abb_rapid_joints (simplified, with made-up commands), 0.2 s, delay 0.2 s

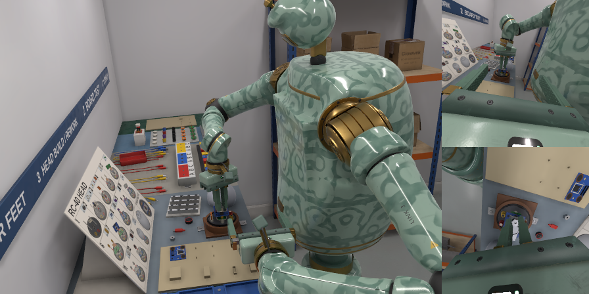R joints 64 43 -87 132 -155 111 114, 300 -145 93, 0 1 -100, 88 47 0, 13. L joints -21 60 -10 129 158 -60 93, 243 144 208, 2 -100 -1, -100 -2 0, 110. Torso joints 376. Base. Camera 380 923 718, -8 -92 -37, -99 11 -7
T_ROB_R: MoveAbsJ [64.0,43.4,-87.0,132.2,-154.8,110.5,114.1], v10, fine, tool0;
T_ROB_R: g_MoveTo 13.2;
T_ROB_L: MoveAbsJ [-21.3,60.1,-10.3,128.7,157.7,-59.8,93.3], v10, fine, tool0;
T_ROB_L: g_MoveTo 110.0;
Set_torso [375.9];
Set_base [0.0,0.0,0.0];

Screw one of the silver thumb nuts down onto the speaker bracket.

T_ROB_R: MoveAbsJ [64.1,43.3,-87.2,132.1,-154.7,110.4,113.7], v10, fine, tool0;
T_ROB_R: g_MoveTo 28.2;
